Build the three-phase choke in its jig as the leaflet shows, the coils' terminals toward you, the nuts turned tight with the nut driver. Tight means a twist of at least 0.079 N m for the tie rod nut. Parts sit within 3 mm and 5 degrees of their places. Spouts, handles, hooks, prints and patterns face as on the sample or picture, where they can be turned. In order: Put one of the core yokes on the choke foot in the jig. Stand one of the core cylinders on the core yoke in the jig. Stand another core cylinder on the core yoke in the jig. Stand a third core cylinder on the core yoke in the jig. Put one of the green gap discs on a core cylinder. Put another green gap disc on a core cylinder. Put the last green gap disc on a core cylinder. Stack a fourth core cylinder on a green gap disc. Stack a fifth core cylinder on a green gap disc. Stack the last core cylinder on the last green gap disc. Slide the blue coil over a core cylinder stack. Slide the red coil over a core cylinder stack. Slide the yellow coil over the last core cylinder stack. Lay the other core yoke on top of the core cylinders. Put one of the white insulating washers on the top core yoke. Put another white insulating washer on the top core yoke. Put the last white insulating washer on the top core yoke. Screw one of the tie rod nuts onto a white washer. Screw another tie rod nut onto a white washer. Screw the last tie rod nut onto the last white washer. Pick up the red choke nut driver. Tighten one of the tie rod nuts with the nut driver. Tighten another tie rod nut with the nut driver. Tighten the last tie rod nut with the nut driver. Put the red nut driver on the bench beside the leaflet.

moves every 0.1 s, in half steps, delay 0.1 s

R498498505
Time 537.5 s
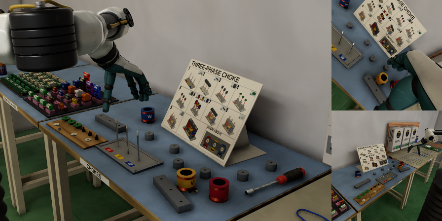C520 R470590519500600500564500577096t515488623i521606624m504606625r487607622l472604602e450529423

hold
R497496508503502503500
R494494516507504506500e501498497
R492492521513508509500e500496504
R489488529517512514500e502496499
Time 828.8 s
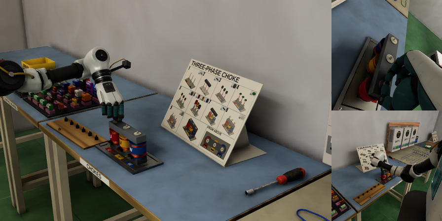C520 R456636597500600501540501408001t518534606i519555608m506545564r490542557l478541552e374590576

R496496502498572501500
R496496502500556500500
R496496500500530500500
R497496499500510500500
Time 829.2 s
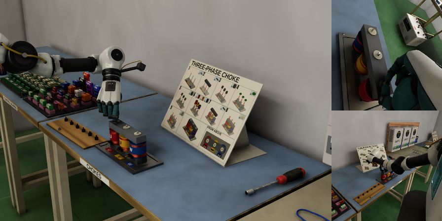C520 R456636598500600500495500400001t517535606i519556608m506545564r490542557l478541552e381577592

R497496499
hold
Rt501502499i501498498
Rt500501500i500499500
Rt500498500i500502500
Rt500496500i499503500
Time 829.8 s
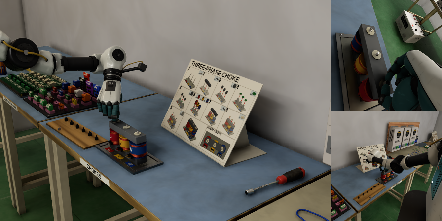C520 R456636598500600500493500400001t517534606i519556608m506545564r490542557l478541552e382576594

Rt500497500
Rt500499500i500503500
R497496497500490500500t500502500i500502500m500499505r500500502l501498502
R497496497500466500500m500500506r500497504l501497503
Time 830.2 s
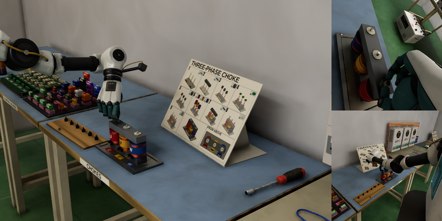C520 R456636598500600500495500400005t517532606i518560608m506544565r490542558l478541552e382576593

R497496497500444500500m500500506r500498506l500499505
R497496497500434500500m500500505r500500504l500500504
R498496496500418500500m500500502r500501503l500500502
R499496498500402500500m500500502r500500502l500500502
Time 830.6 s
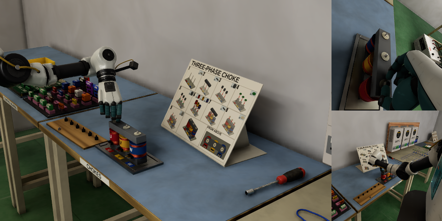C520 R456636597500600500542500409004t517533606i518561608m507544572r490541563l479539557e375589579

R499496498500394500500r500500502
R502496499502392499500
R502496499502390499500r500500501l501500501
R501496502503390501500
